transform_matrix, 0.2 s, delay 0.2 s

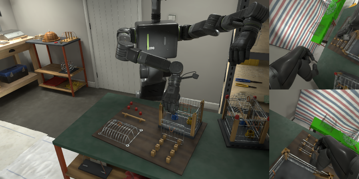R 594 4 167, 6 13 -99, 82 -57 -3, 4, tips 17 33 106, 18 61 108, 7 43 74, -10 40 66, -21 39 59. L 671 233 431, 13 8 -99, -54 84 0, 5, tips 17 -33 106, 18 -61 108, 7 -44 74, -10 -41 66, -22 -39 60. Base. Camera 1423 -239 757, -88 5 -47, 8 100 -4
right matrix: 0.570 0.820 0.057 0.594 0.811 -0.572 0.126 0.004 0.136 -0.026 -0.990 0.167; gripper: 0.004; thumb: 0.017 0.033 0.106; index: 0.018 0.061 0.108; middle: 0.007 0.043 0.074; ring: -0.010 0.040 0.066; little: -0.021 0.039 0.059
left matrix: -0.831 -0.542 0.129 0.671 -0.536 0.840 0.081 0.233 -0.152 -0.002 -0.988 0.431; gripper: 0.005; thumb: 0.017 -0.033 0.106; index: 0.018 -0.061 0.108; middle: 0.007 -0.044 0.074; ring: -0.010 -0.041 0.066; little: -0.022 -0.039 0.060
base: 0.000 0.000 0.000

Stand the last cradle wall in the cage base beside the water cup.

right matrix: 0.587 0.805 0.084 0.635 0.797 -0.593 0.112 -0.017 0.140 0.001 -0.990 0.155; index: 0.018 0.061 0.107; middle: 0.007 0.043 0.073
left matrix: -0.831 -0.541 0.128 0.671 -0.535 0.841 0.081 0.233 -0.151 -0.002 -0.988 0.431; ring: -0.010 -0.040 0.065; little: -0.021 -0.039 0.060
